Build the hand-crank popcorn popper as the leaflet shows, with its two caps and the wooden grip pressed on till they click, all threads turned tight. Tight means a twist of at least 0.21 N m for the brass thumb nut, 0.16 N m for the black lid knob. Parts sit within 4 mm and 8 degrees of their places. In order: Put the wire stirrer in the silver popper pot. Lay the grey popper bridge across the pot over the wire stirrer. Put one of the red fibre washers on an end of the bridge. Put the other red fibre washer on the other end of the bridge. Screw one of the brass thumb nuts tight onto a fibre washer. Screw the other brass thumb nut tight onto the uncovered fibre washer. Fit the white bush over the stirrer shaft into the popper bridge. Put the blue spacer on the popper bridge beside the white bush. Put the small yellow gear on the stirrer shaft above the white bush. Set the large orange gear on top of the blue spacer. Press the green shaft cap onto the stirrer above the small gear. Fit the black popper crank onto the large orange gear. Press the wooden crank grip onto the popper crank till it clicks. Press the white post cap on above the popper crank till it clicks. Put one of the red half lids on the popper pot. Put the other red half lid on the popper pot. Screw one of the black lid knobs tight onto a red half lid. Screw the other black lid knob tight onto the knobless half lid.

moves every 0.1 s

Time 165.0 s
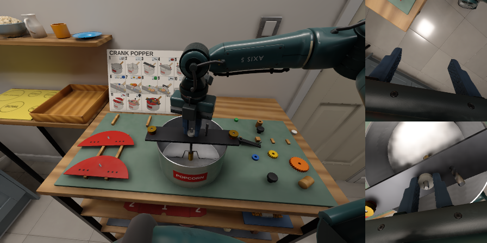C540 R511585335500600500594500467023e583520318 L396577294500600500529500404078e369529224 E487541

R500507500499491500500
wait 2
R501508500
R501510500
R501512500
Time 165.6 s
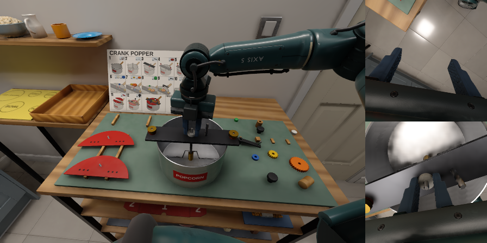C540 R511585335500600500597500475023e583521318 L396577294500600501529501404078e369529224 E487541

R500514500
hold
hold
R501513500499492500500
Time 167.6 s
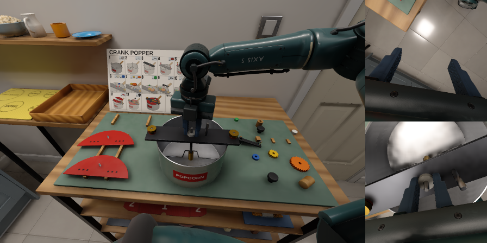C540 R512585335500600500597500474023e583521317 L396576293500600500529500404078e369529224 E487541

hold
hold
hold
R500500500500499500515
hold
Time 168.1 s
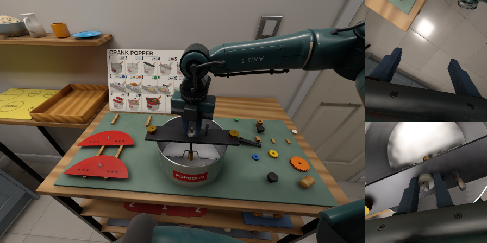C540 R512585335500600500597500475029e583521318 L396576294500600500529500404078e369529224 E487541

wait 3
R500500500
hold
hold
R500490504500502500497
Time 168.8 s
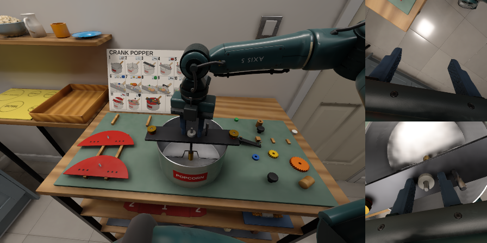C540 R512585335500600500597500475038e583521318 L396576293500600500529500404078e369529224 E487541

R500479511500503500500
R504473524500506500500
R511474536500510499500e499490497
R525483537500513499500e508494495
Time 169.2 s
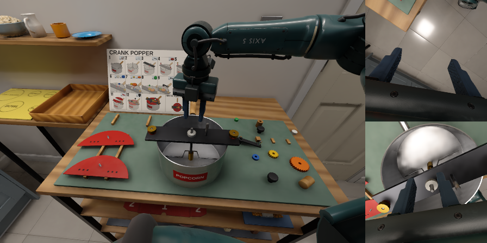C540 R514575345500600500594500465035e583517316 L396577293500600500529500404078e369529224 E487541

R538494531500515500500e520502493
R547507522500517500500e530508490
R550516514500518500500e533510487
R549523506501519500500
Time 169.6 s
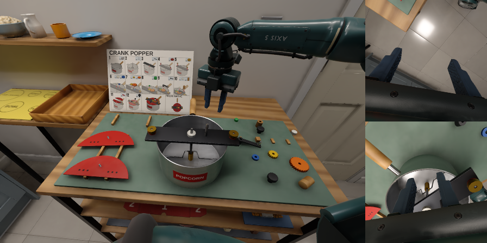C540 R531576354500600499584500446035e594520312 L396577293500600500529500404078e369529224 E487541

R547526500501520499500
R546529494500519499500
R544531490500519500500
R540533485500518500500
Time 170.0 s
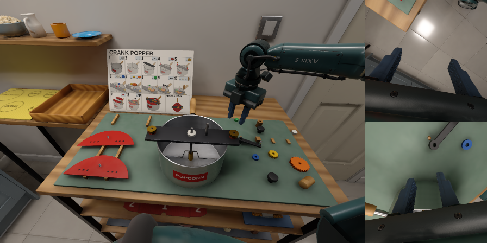C540 R554589352500600500562500421035e609527303 L396577293500600500529500404078e369529224 E487541

R537535481500517499500
R533536476500516499500
R527536472500514500500
R519531472500510500500
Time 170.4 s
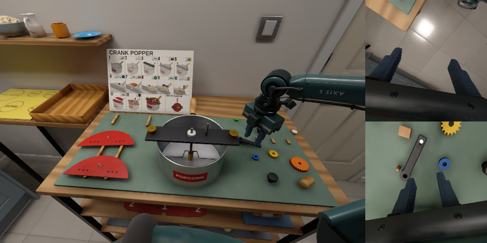C540 R567603343500600500543500410035e621535291 L396577293500600500529500404078e369529224 E487541

R512524475500507500500
R506513485500504500500
hold
hold
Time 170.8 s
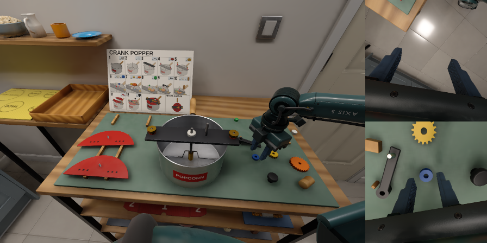C540 R571612334500600500534500406035e625539286 L396577293500600500529500404078e369529224 E487541

hold
hold
R500507500
R500514500e497499504
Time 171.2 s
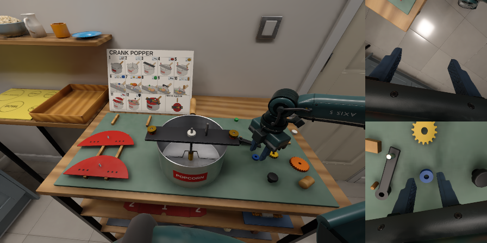C540 R571614334500600500535500406035e625539286 L396577293500600500529500404078e369529224 E487541

R500514500
R500510500
R500506499
hold
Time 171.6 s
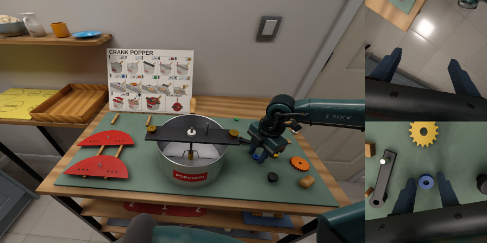C540 R571617334500600500535500406035e624538287 L396576293500600500529500404078e369529224 E487541

R500500500
R500500500500500500465
hold
hold
hold
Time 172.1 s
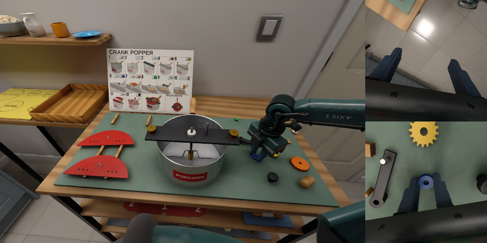C540 R571617334500600500535500406023e624538287 L396576293500600500529500404078e369529224 E487541

hold
hold
R500489500
R499476500500499500500
R496464500500497500500
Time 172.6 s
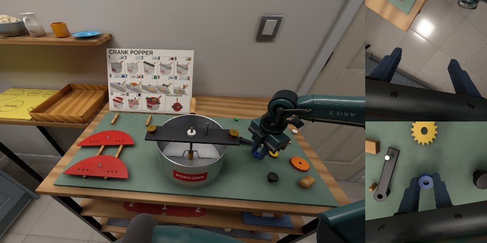C540 R571612334500600500535500406023e624538286 L396576293500600500529500404078e369529224 E487541

R493456500500495500500
R487452499499493500500
R480452498499491500500
R473455498500490500500e487478515
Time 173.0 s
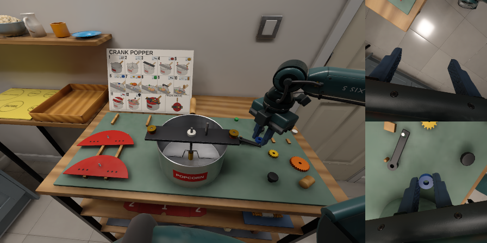C540 R565591334500600500545500411023e623533287 L396576293500600500529500404078e369529224 E487541

R468458497500490500500
R463463496500490500500
R459468496500490500500
R455472496500490500500
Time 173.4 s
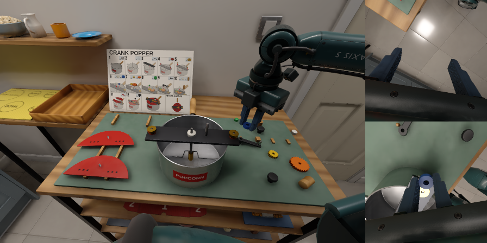C540 R549575333500600500558500419023e614523297 L396577293500600500529500404078e369529224 E487541

R453477495499491500500
R451484494499492500500e462478523
R451491494500492501500e462481520
R458501496500494501500
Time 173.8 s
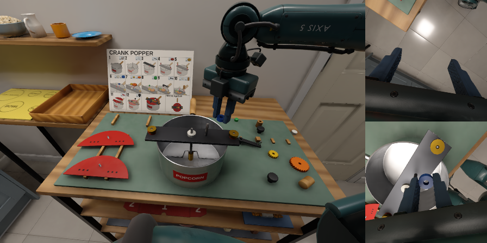C540 R528567331501600500568499427023e598514307 L396577293500600500529500404078e369529224 E487541

R469510497500496501500
R484509498
hold
R500500500
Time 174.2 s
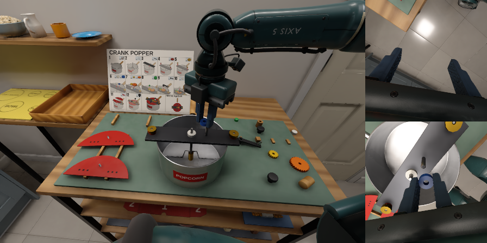C540 R519570330500600500571500430023e591513311 L396577293500600500529500404078e369529224 E487541

hold
R501500501
R505502505
R508504509
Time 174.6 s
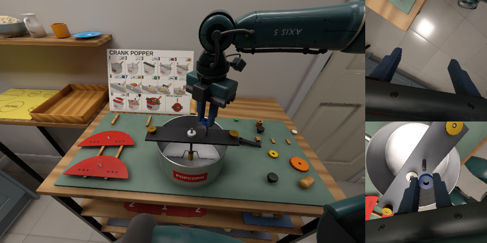C540 R520570331500600500571500430023e592514311 L396577293500600500529500404078e369529224 E487541

R507506509
R505508506
R502508502
R501507500
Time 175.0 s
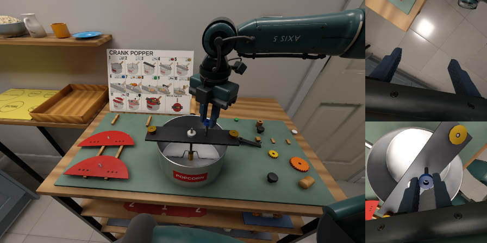C540 R522574333500600500571500430023e593516311 L396577293500600500529500404078e369529224 E487541

R500504500
hold
R500500500
hold
R500501500
R500508500
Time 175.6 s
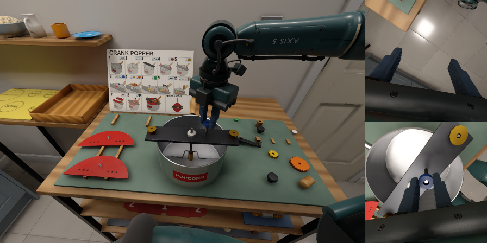C540 R523575333500600500571500430023e593516311 L396577293500600500529500404078e369529224 E487541

R500515500
R500518500
R500518500
R500516500
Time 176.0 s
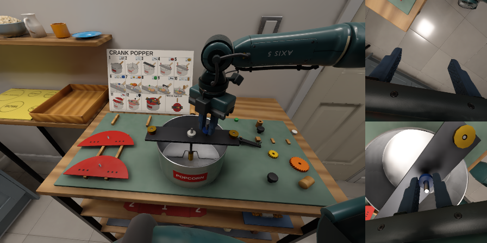C540 R522582333500600500571500430023e593519312 L396577293500600500529500404078e369529224 E487541

R500513500500500500513
R500507499
hold
R500500500
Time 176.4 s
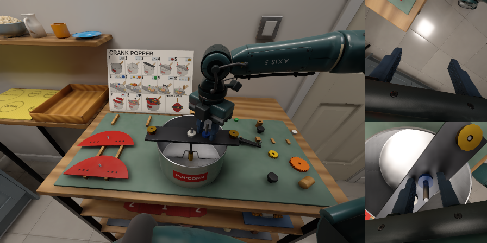C540 R523585333500600500571500430036e593521313 L396577293500600500529500404078e369529224 E487541

hold
hold
hold
R502490501500500500511
R506480502500502500500
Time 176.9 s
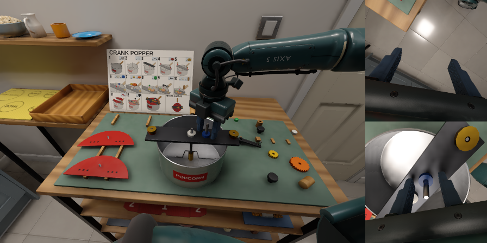C540 R523584333500600500571500430040e594520312 L396577293500600500529500404078e369529224 E487541

R520477505500505500500e516491487
R536479509500507500500
R545487511500509500500
R548496512500511499500
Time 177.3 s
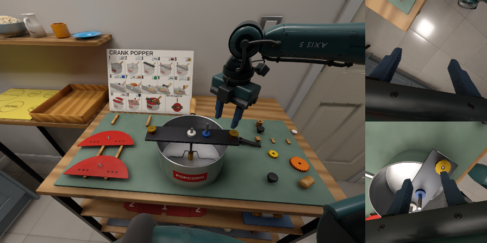C540 R539575337500600500562500421047e604519305 L396577293500600500529500404078e369529224 E487541

R549503511500513499500
R549507510500514500500
R549511509500514500500
R548516507500514499500
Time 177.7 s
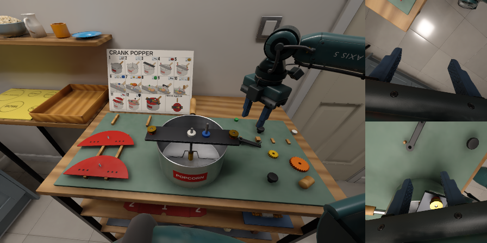C540 R558578341499600500546500411047e617526295 L396577293500600500529500404078e369529224 E487541

R546521506500514499500e520516478
R543524504500514499500e518515478
R540529501500513499500e516515478
R536535499500512500500
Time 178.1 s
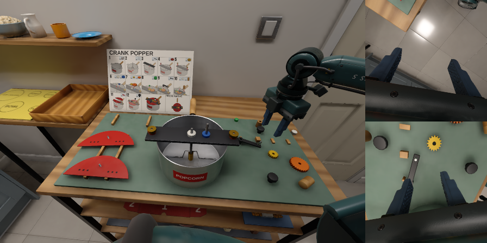C540 R580591342500600499524499403047e625533285 L396577293500600500529500404078e369529224 E487541

R529539496501511500500
R522542492501510499500
R514538490500508499500
R507531491500505500500
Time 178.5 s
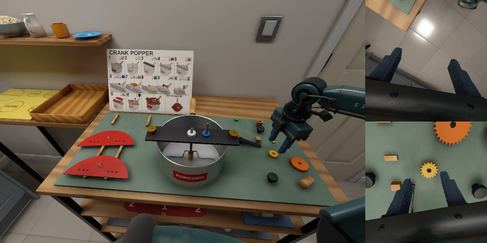C540 R588607339500600500511500401047e629540278 L396577293500600500529500404078e369529224 E487541

R502517495
R500505498500501500500
hold
hold
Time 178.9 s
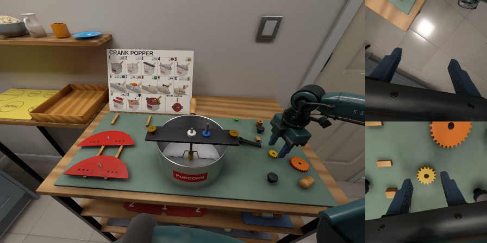C540 R588611337500600500509500400047e629541277 L396577293500600500529500404078e369529224 E487541

R499508500
R499515500
R500515500
R500511500
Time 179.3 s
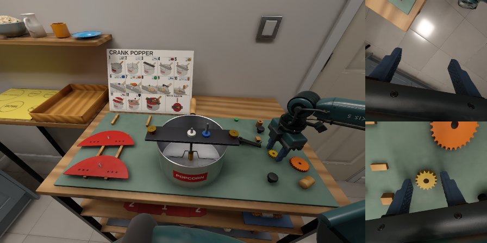C540 R588617337500600500509500400047e629541278 L396577293500600500529500404078e369529224 E487541

R500506500
R500502500
hold
R500500500500500500460
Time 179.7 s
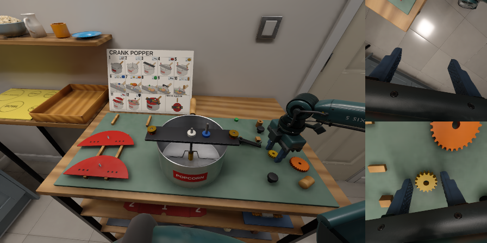C540 R588618337500600500509500400046e628541278 L396577293500600500529500404078e369529224 E487541

R500500500500500500460
R500500500500500500460
hold
hold
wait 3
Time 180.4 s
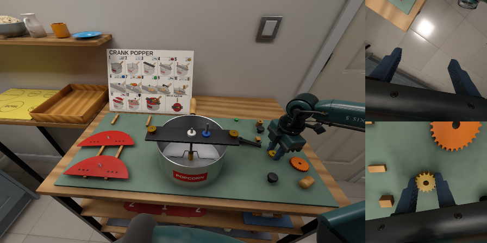C540 R588618337500600500509500400029e628541278 L396577293500600500529500404078e369529224 E487541

R500490500
R498478500500499500500
R491466499500496500500
R483458498500494500500
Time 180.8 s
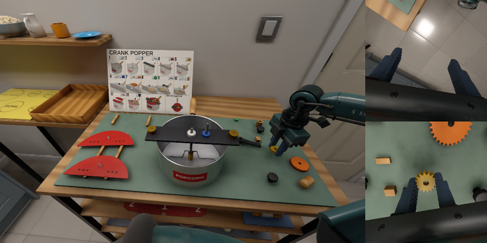C540 R586609337500600500512500401029e629541277 L396577293500600500529500404078e369529224 E487541

R474457498500492500500
R467461497499490500500
R462464497499489500500
R459467496500489500500
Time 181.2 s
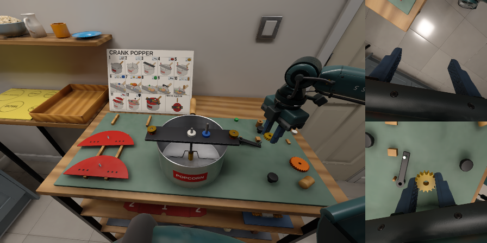C540 R573591336500600500526500403029e626536284 L396577293500600500529500404078e369529224 E487541

R456470496500488500500
R455473496499488501500
R454475496499488501500e475477526
R453477495500487501500e472476525
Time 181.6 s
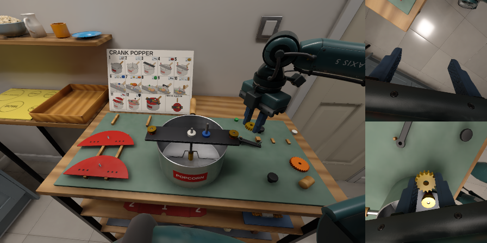C540 R553578334500600500543500410029e616527296 L396577293500600500529500404078e369529224 E487541

R452480495500487500500e469478525
R451482495500488500500
R450485495500489501500
R449489495500489501500
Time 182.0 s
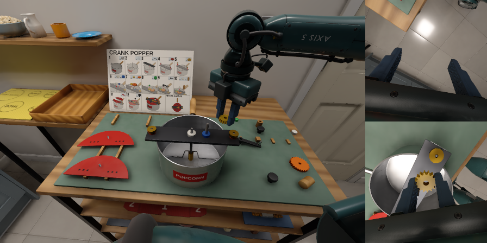C540 R531570333500600500559500420029e601518307 L396577293500600500529500404078e369529224 E487541

R449496495500490501500
R450503495500491500500
R463514496500493500500
R478522498500496501500e481504509
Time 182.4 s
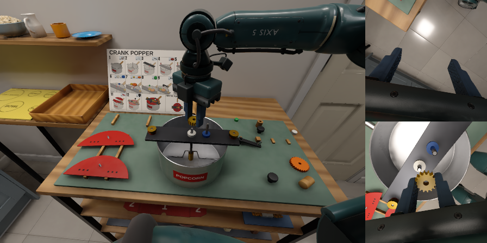C540 R512570331501600500569499428029e583515316 L396577293500600500529500404078e369529224 E487541

R491516499500498501500
R497505500
hold
hold
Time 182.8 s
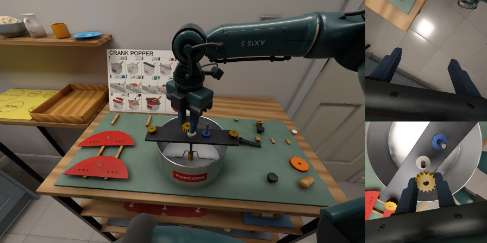C540 R508576331500600500571500430029e581516317 L396577293500600500529500404078e369529224 E487541

R505501505
R509503509
R508507509
R505509506
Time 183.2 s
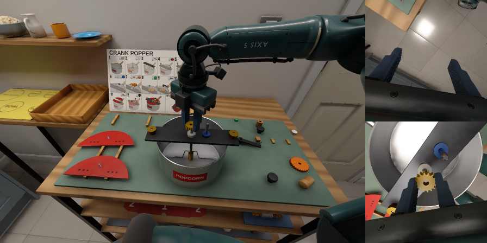C540 R511577334500600500571500430029e583518317 L396577293500600500529500404078e369529224 E487541

R502508503
R501506501
R500504500
hold
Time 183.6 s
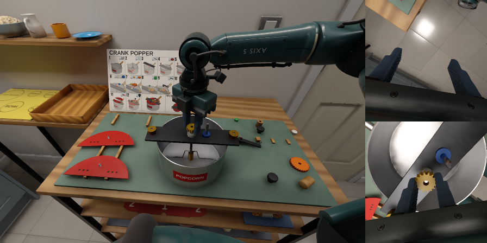C540 R512580334500600500571500430029e583519317 L396577293500600500529500404078e369529224 E487541

hold
hold
R500506500
R500512500500500500513
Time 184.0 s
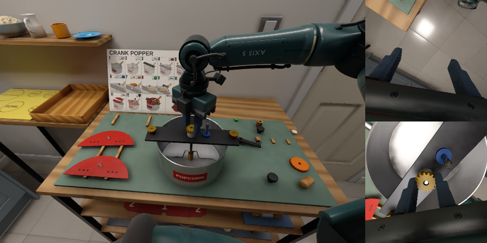C540 R511582335500600500571500430029e583520317 L396577293500600500529500404078e369529224 E487541

R500510500
hold
hold
hold
hold
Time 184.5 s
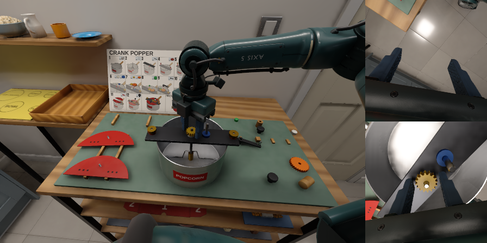C540 R511584334500600500571500430042e583521318 L396577293500600500529500404078e369529224 E487541

R501489498500501500529
R502478496500502500500
R505468490500505500500
R511463484500508500500
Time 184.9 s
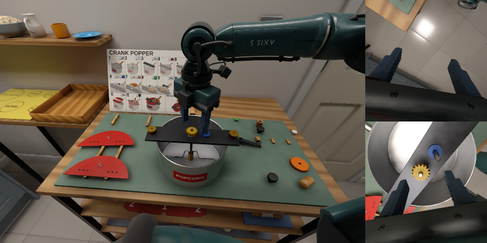C540 R513575332500600500568500427060e585517316 L396577293500600500529500404078e369529224 E487541

R523466481500512500500
R535476481500514500500
R544490484500515500500
R548502487500516499500e544507473
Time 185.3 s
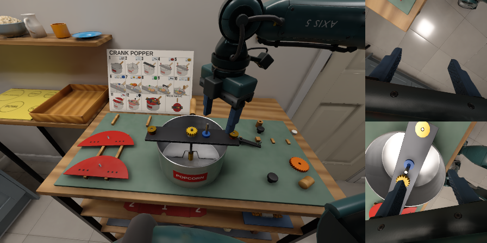C540 R529565323499600501550501413071e599514307 L396577293500600500529500404078e369529224 E487541

R549512491499517499500
R548517494499518499500
R547521496500519500500
R546523497500519500500
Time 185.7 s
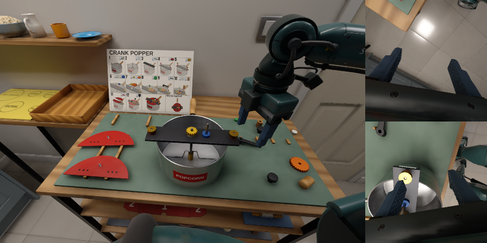C540 R547571320499600500527500404071e617523293 L396577293500600500529500404078e369529224 E487541

R545524498500519499500
R543525499500519499500
R543527501500519499500
R543528502500519499500
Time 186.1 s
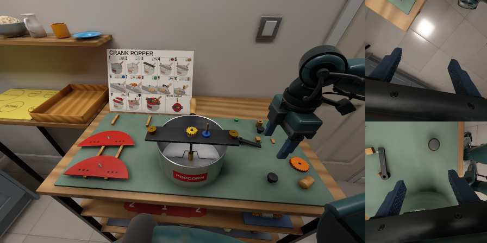C540 R569585320500600500494500400071e628536278 L396577293500600500529500404078e369529224 E487541

R542529503500518499500
R542529505500517500500
R541529506500517500500
R541530507500516499500
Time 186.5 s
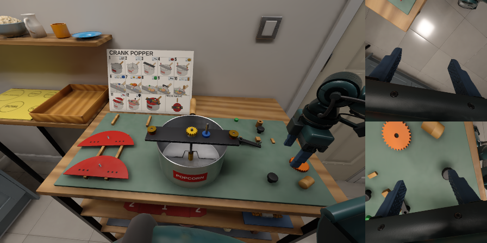C540 R588598321500600500467499405071e633545264 L396577293500600500529500404078e369529224 E487541

R540530509500514499500e503513480
R539529510501512500500
R534525511501509500500
R526520509500507499500
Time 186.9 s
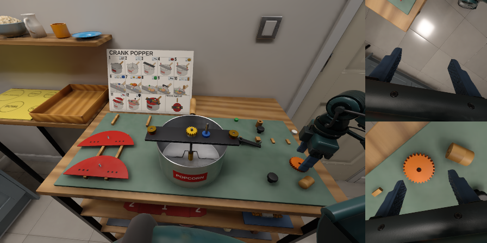C540 R604610325499600500452500412071e634549257 L396577293500600500529500404078e369529224 E487541

R514510506
R504503502
hold
hold
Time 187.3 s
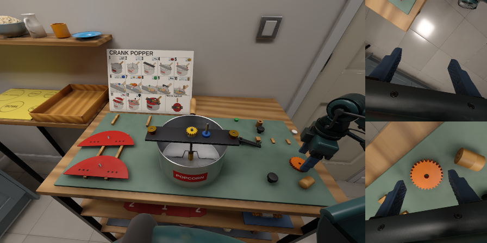C540 R606612326500600500451500413071e634549258 L396577293500600500529500404078e369529224 E487541

R500499500
R500501500
R499508500
R499514500
R500515499
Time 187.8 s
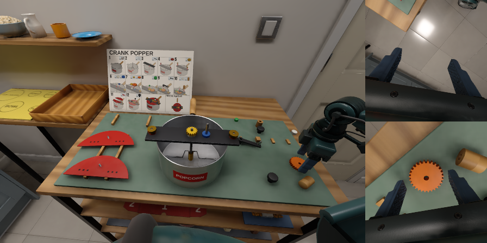C540 R606615326500600500451500413071e634549258 L396577293500600500529500404078e369529224 E487541

R500512499
R500506500
hold
hold
